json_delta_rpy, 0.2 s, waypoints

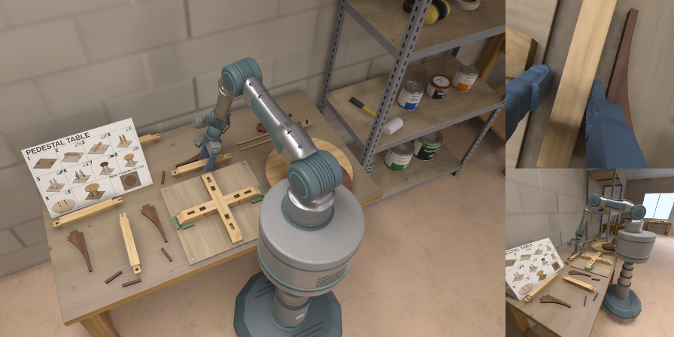R 600 165 761, 2 35 -94, 100 -3 1, 48. Base. Camera -563 516 2247, 55 -28 -79, -43 -90 2

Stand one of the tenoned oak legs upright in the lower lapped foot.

{"arm": {"position": {"x": 0.0, "y": 0.2, "z": 0.8}, "rotation": {"roll": -0.6, "pitch": 0.2, "yaw": -0.5}, "grip": 0.09}, "base": {"forward": 1.0, "left": -0.8, "turn_left": 0.0}}
